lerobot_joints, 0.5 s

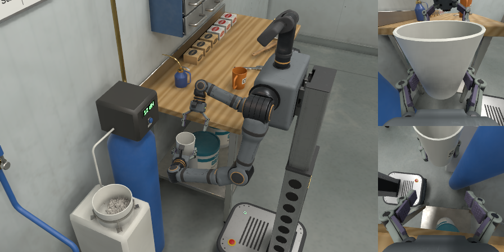R joints 10 -8 94 27 -104 93, 459 -41 873, -5 57 -82, 100 9 0, 106. L joints -1 11 73 93 -77 73, 446 78 836, 23 -95 -20, -97 -23 -3, 82. Torso joints 777. Camera -183 1319 2135, 34 -69 -64, -90 -43 -1
{"right_j1.pos": 9.6, "right_j2.pos": -8.5, "right_j3.pos": 94.0, "right_j4.pos": 27.3, "right_j5.pos": -104.3, "right_j6.pos": 93.4, "right_grip.pos": 100, "left_j1.pos": -1.1, "left_j2.pos": 10.8, "left_j3.pos": 73.5, "left_j4.pos": 93.0, "left_j5.pos": -76.9, "left_j6.pos": 72.7, "left_grip.pos": 77, "t1.pos": 777.3}

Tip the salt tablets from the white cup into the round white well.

{"right_j1.pos": 9.5, "right_j2.pos": -8.5, "right_j3.pos": 94.2, "right_j4.pos": 27.3, "right_j5.pos": -104.3, "right_j6.pos": 93.4, "right_grip.pos": 100, "left_j1.pos": 8.0, "left_j2.pos": -5.6, "left_j3.pos": 62.5, "left_j4.pos": 75.7, "left_j5.pos": -78.6, "left_j6.pos": 72.4, "left_grip.pos": 64, "t1.pos": 777.4}
